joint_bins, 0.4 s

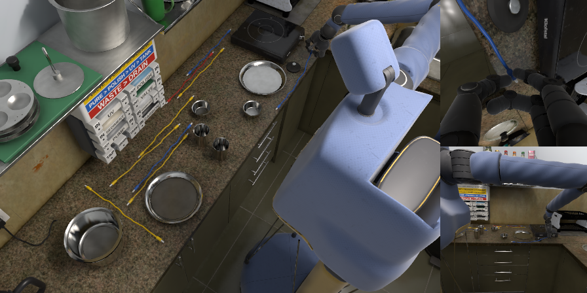R joints 90 90 -118 100 -43 -25 107, 602 -829 79, 35 -29 -89, 90 -17 41, 0, tips 0 -15 171, 15 7 176, -15 -26 119. Torso joints 859. Base. Camera -76 688 1502, 37 -41 -83, -74 -67 0

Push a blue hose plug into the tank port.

133 130 147 161 96 119 136 0 128 128 128 128 126 127 128 128 128 128 128 128 128
